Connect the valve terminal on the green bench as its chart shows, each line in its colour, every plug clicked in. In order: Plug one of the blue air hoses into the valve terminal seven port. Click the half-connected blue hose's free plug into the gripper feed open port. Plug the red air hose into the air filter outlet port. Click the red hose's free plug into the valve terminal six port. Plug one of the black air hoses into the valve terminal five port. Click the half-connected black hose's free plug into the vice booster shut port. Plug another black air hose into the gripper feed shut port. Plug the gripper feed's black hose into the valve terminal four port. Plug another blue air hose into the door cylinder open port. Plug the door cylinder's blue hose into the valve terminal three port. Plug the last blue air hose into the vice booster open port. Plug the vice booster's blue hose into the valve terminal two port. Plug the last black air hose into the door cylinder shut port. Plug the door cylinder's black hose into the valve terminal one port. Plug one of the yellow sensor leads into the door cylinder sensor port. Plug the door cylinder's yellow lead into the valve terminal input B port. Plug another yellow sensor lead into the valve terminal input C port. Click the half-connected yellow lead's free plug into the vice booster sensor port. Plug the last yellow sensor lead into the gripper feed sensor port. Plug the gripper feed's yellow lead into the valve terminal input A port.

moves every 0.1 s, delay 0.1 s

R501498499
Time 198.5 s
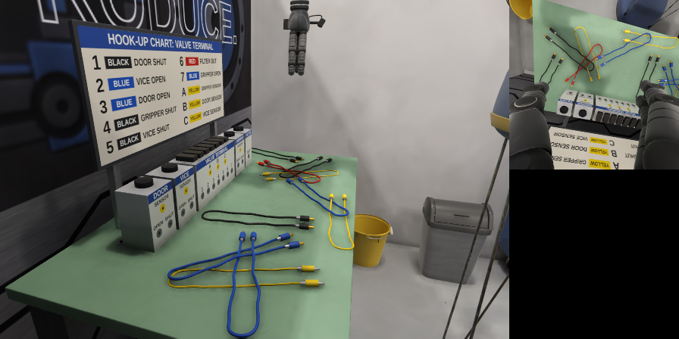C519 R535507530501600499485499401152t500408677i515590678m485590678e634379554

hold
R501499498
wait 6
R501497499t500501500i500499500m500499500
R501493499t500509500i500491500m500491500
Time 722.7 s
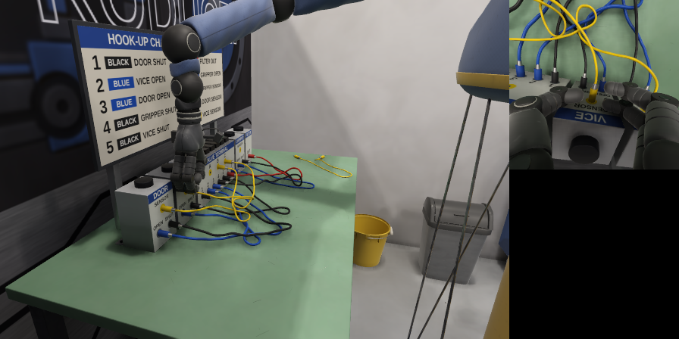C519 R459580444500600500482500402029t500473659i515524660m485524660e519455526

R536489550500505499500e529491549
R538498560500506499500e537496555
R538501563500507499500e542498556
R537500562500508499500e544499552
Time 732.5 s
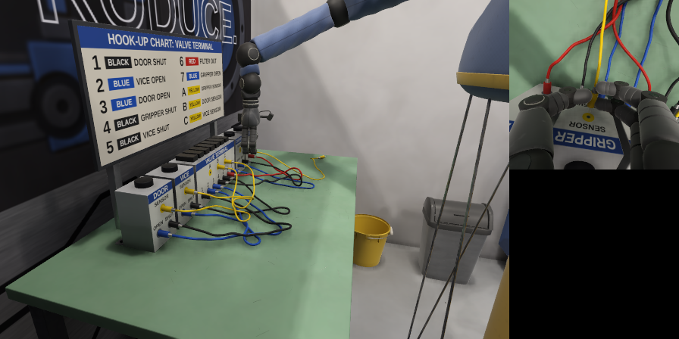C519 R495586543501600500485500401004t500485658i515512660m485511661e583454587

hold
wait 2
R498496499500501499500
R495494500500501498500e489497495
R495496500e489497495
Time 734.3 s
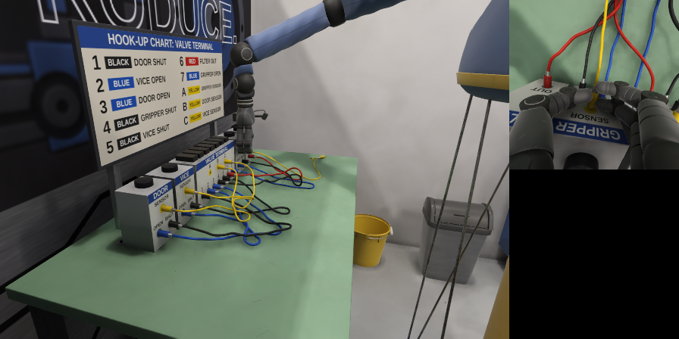C519 R491586544503600499484500401003t500486658i515512660m485512661e578454585

R499497499499500496500
R498496499499501492500
R496497500499501494500
R493498501
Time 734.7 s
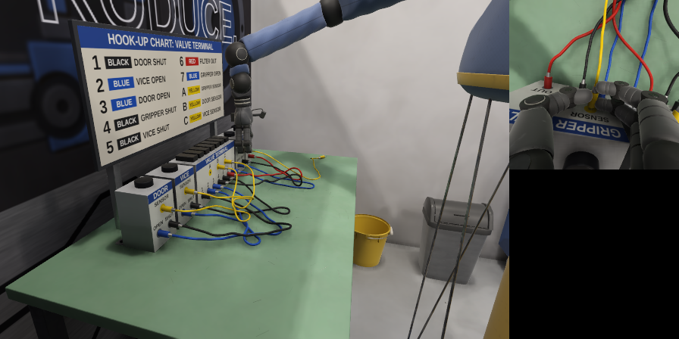C519 R491586544510600498483500401003t500486658i515512660m485511661e575454583

R492498502
R491498502
R489498502
R489498503
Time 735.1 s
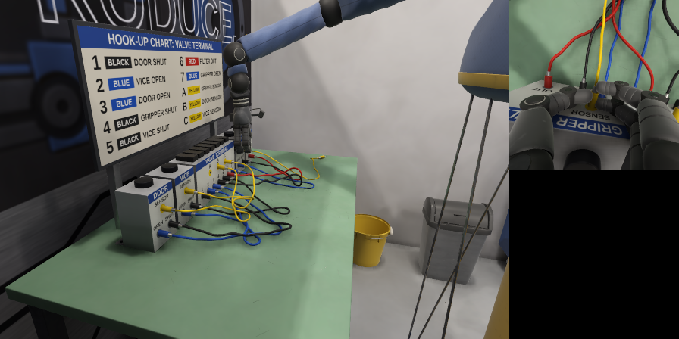C519 R490586544509600498482500402003t500486658i515512660m485512661e573455582

hold
hold
R495497501
R498497500
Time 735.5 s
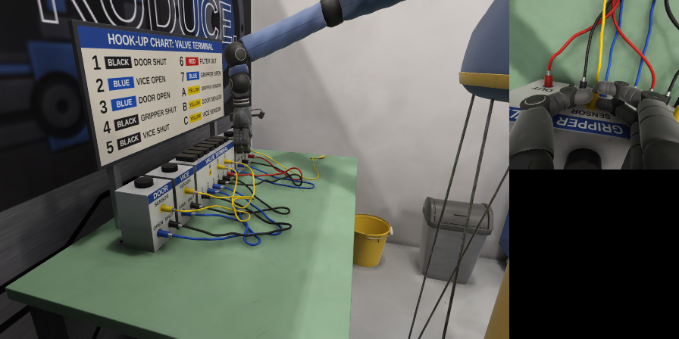C519 R490586544507600499481500402003t500486658i515512660m485512661e574455582

R499497500
hold
hold
Rt500519487i500484490m500481488
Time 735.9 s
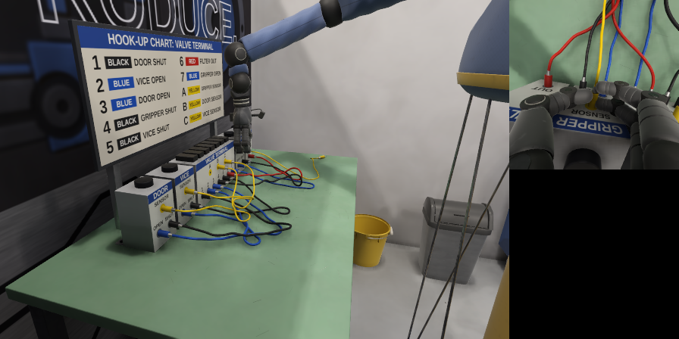C519 R490586544508600499481500402003t500486659i515512660m485512661e574455583

Rt500507494i500495495m500493494
Rt500493501i500508499m500507498
Rt500488500i500512500m500512499
Rt500487501i500513501m500513499
Rt500488501i500508501m500511500
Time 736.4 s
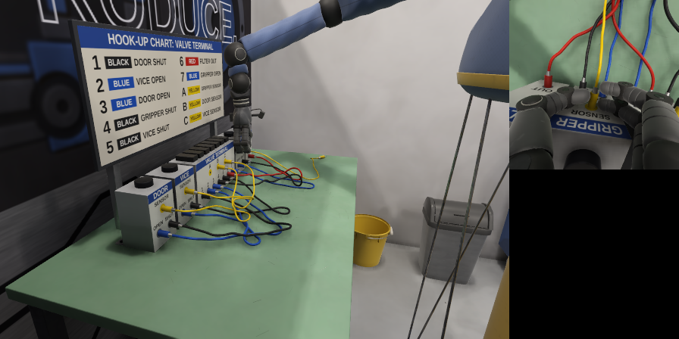C519 R490586544508600498481500402017t500480658i515520660m485519660e574455583

Rt500491500i500503500m500507499
Rt500493501m500504500
Rt500495500i500499500
hold
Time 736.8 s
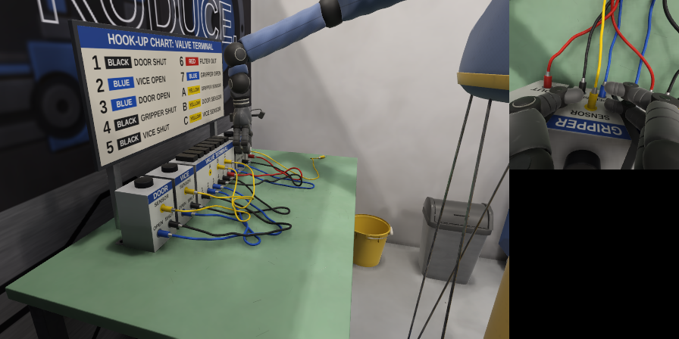C519 R490586544509600498481500402032t500472659i515525660m485528659e574455583

Rt500498500m500499501
Rt500499500m500498501
Rm500497500
Rt500501500m500497500
R498491500m500497500
R499481500t500501500
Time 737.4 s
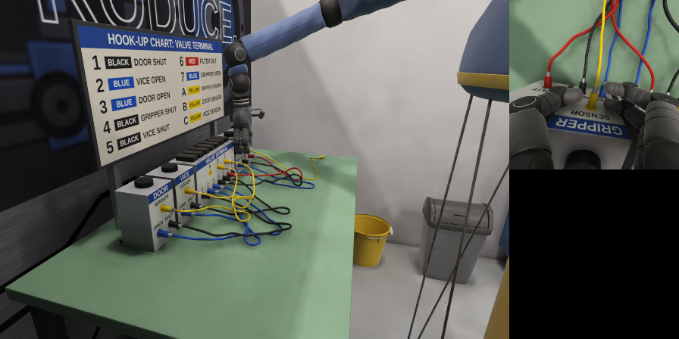C519 R490586544509600498481500402031t500471659i515524660m485527660e574455583

R505472501499500498500
R516468504500505498500t500501500
R533475511500514499500e530487517
R548487523500524500500t500501500e549488524
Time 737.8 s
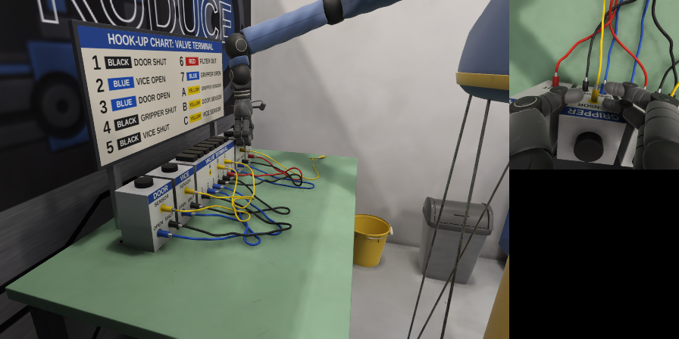C519 R492577545509600498478500403029t500473659i515524660m485524660e578451585

R557496532500533501500t500501500e560491526
R561500535501540501500e565491524
R558499534501544502500
R556499532501545502500
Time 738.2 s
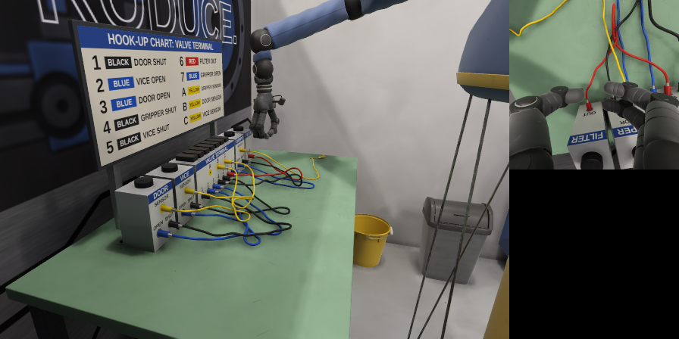C519 R511574555507600496444500417028t500474659i515524660m485524660e603446596

R556498531501546501500
R555498530501546501500
R555498531502547501500
R556500532502547500500
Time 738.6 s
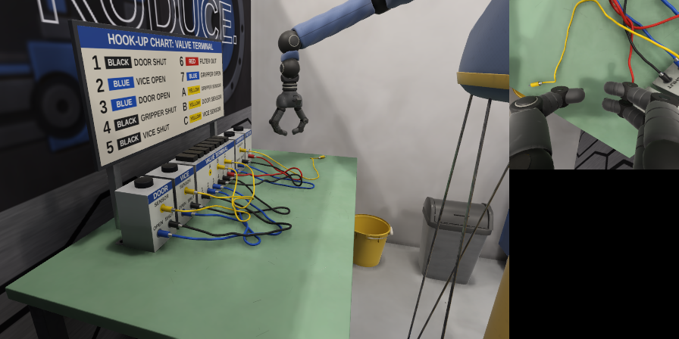C519 R537574570501600495402500478027t500474659i515524660m485524660e630439601

R557504532502546500500e550484501
R556512531502543500500e545488499
R550521528502538500500
R542531524501532500500
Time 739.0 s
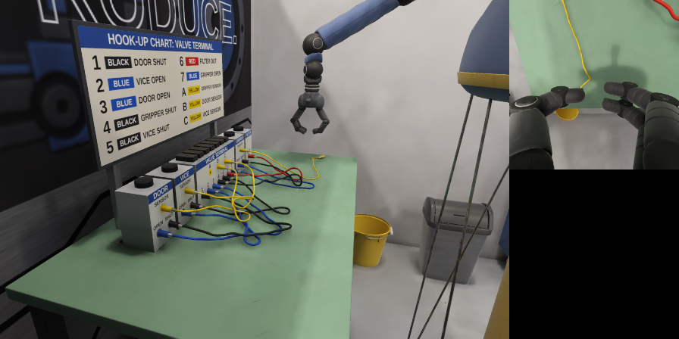C519 R561577584499600498410500544027t500474659i515524660m485524660e652432601

R531536517501524500500
R521534511501516500500
R512528506501508500500
R506522502500503500500
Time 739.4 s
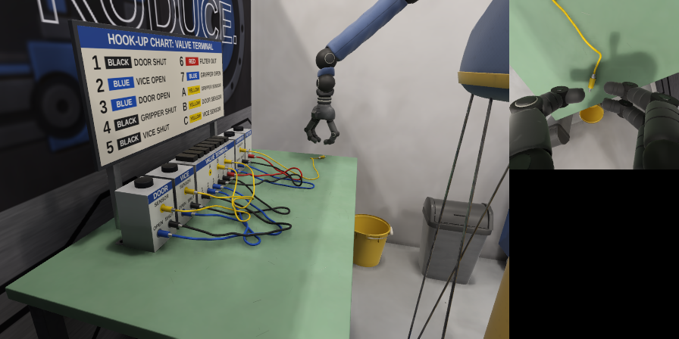C519 R575592592500600500433500574027t500474659i515524660m485524660e655431601

R502513500
R501504499
hold
hold
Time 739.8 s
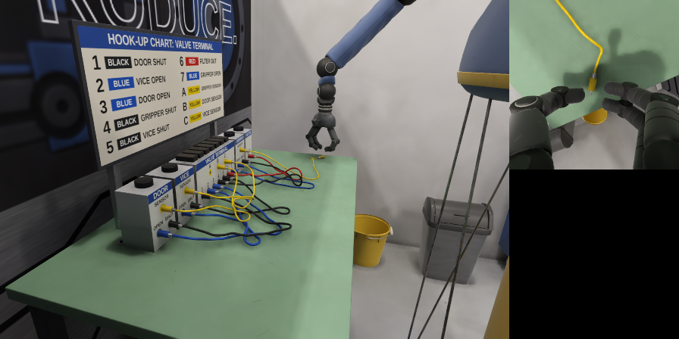C519 R576599593500600499435501576027t500474659i515524660m485524660e651433601

hold
R501499499
hold
R500500499
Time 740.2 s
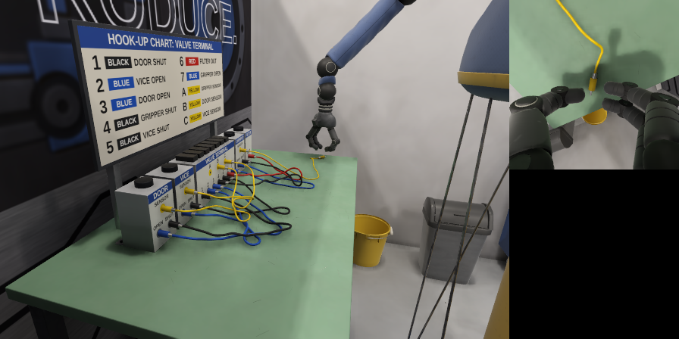C519 R576599593500600500435500576027t500474659i515524660m485524660e651433601

hold
hold
hold
R499504495501499499500
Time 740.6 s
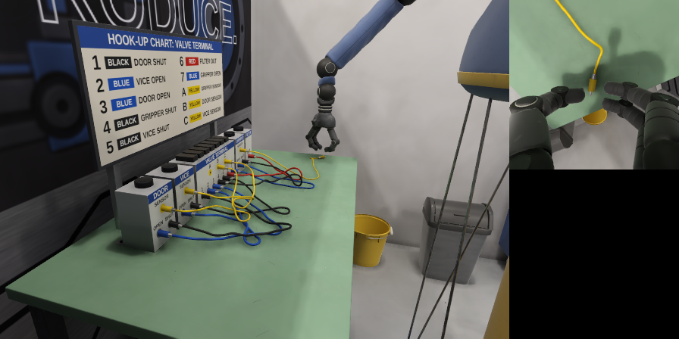C519 R576599593500600500435500576027t500474659i515524660m485524660e651433601

R496511492502499498500
R495517492502499498500
R496518494
R499515496501500500500
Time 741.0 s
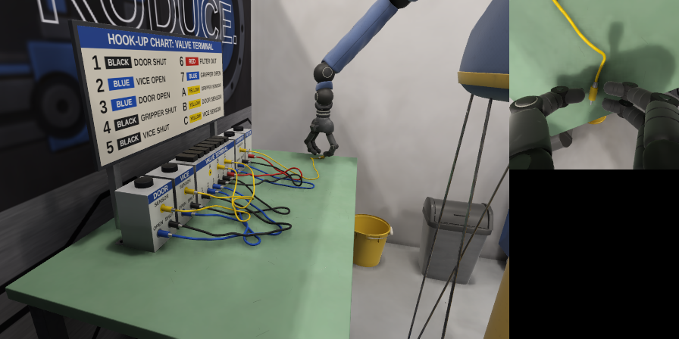C519 R574605591503600501434501575027t500474659i515524660m485524660e645436602

R501511497
R502505499
hold
Ri500501501
